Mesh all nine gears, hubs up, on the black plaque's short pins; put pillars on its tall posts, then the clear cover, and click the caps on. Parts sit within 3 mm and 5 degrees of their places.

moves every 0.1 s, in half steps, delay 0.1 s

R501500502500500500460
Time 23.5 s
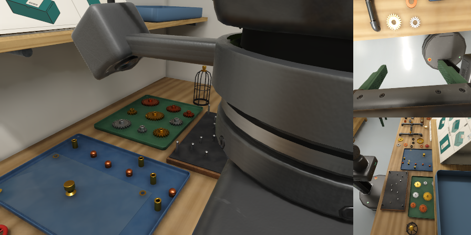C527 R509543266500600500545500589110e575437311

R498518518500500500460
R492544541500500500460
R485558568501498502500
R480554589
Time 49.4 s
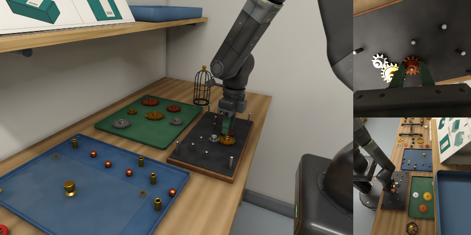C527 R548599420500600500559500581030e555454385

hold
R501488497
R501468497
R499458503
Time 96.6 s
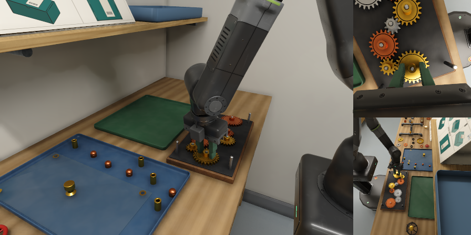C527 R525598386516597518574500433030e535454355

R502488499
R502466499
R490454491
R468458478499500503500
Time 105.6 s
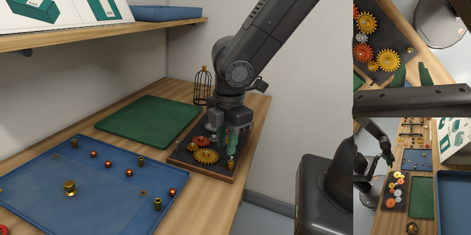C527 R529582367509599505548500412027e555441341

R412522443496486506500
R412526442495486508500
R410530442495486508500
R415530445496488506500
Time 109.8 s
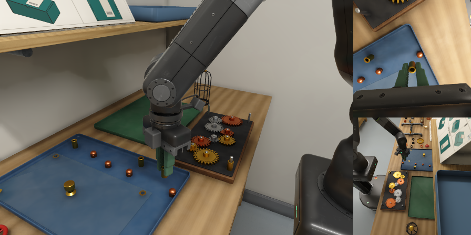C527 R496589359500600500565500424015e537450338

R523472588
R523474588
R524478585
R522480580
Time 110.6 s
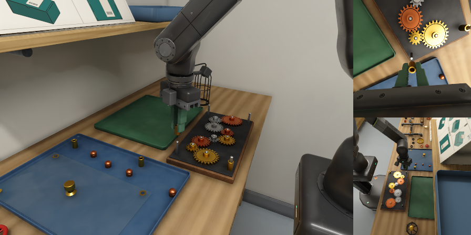C527 R504580391500600500565500424015e546447356

hold
hold
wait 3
R503500497
hold
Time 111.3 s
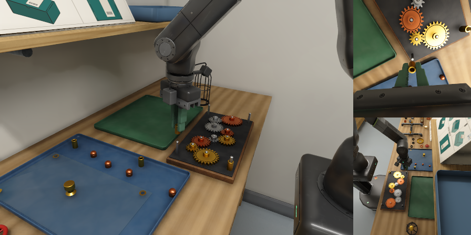C527 R504580391500600500565500424015e546447356

R501498497
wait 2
R503518501
R503538501
R503542501
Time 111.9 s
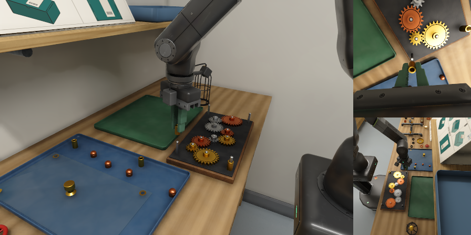C527 R504583391500600500565500424015e543449357

R502536499
R502534499
R502534499
R502530499
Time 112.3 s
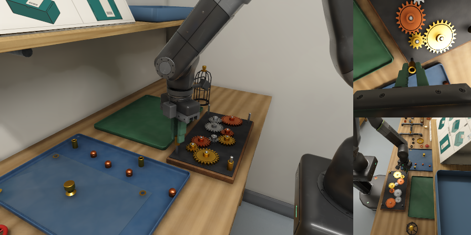C527 R504591391500600500565500424015e539452359

R502526499
R502520499
R502514499
hold
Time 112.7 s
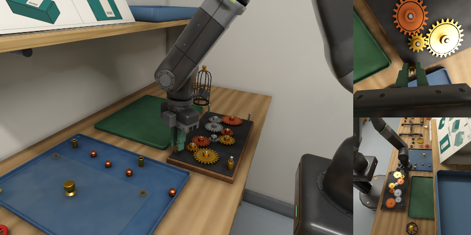C527 R504597391500600500565500424015e535456361

hold
hold
R500500500500500500512
hold
hold
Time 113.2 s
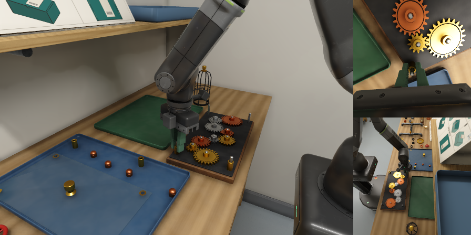C527 R504598391500600500565500424015e534457361

hold
R502498499
hold
R502476499
R502440499
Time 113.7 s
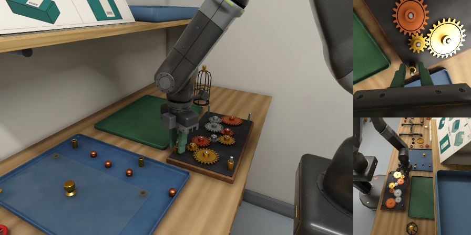C527 R504597391500600500565500424027e534457361

R497426497
R486442492
R466472485
R447496477
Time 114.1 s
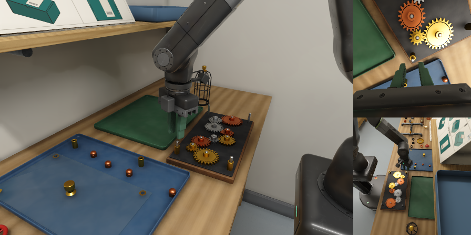C527 R501585390500600500565500424027e542450357

R429514471
R417528467
R421536468
R439540474
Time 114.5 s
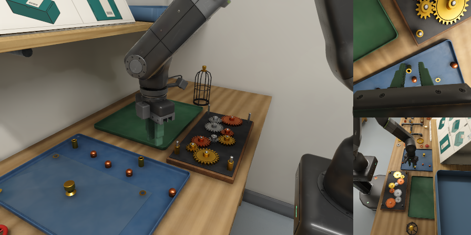C527 R485589384501600500565500424027e534455354

R464530484
R485514493
hold
hold
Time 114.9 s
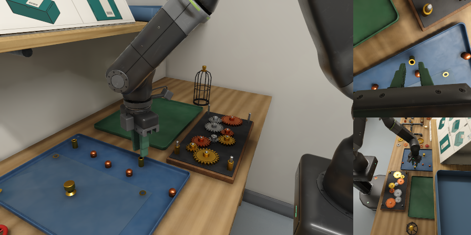C527 R478594381500600500565500424027e526461352

hold
hold
R503498501
R503498503
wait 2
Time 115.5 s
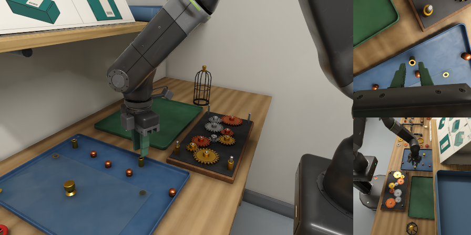C527 R478594381500600500565500424027e526461353

hold
R502518499
R504534500
R503536501
R503526501
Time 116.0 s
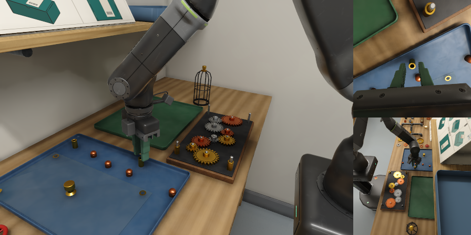C527 R478599381500600500565500424027e524463353

R502514499
R502506499
hold
hold
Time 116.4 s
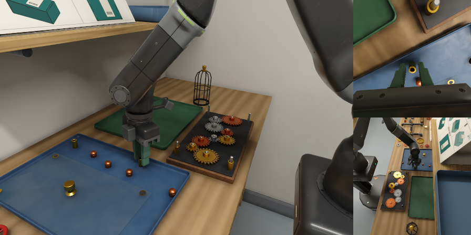C527 R478602381500600500565500424027e521466354

R502500499500500500473
hold
hold
hold
hold
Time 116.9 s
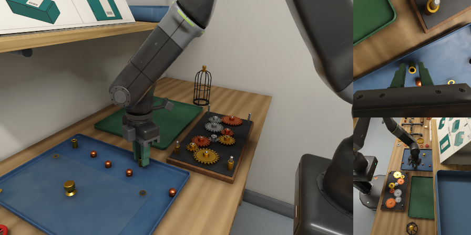C527 R478602381500600500565500424019e521466354

hold
R502496499
R503482501
R503466501
R508456510
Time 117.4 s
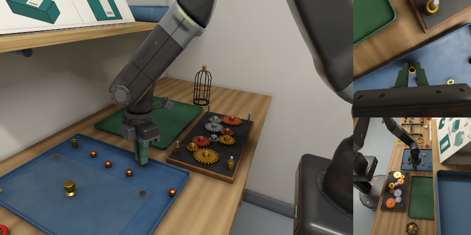C527 R479600382500600500565500424015e523464354

R516450520
R529448538
R542448555
R555454571
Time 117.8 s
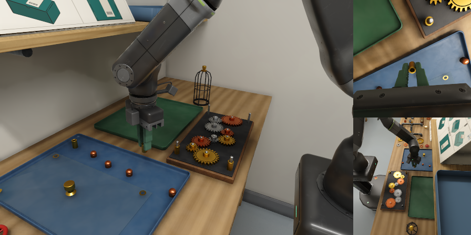C527 R483589388500600500565500424015e532457357

R565462580
R566472584
R567480586
R565486587
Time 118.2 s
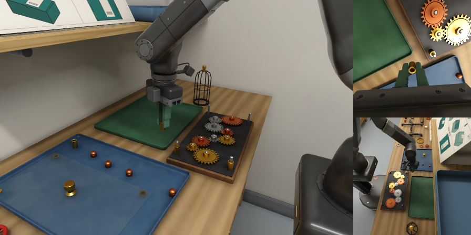C527 R495582403500600500565500424015e540453363

R564490585
R566494584
R566498584
R566500584
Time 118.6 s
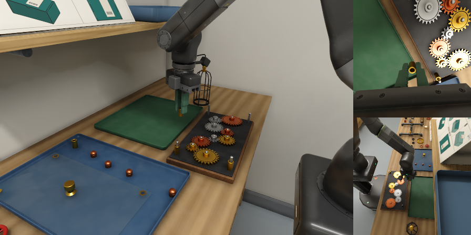C527 R509580422500600500565500424015e547452373

R564498585
R564498585
R565500582
R562498579
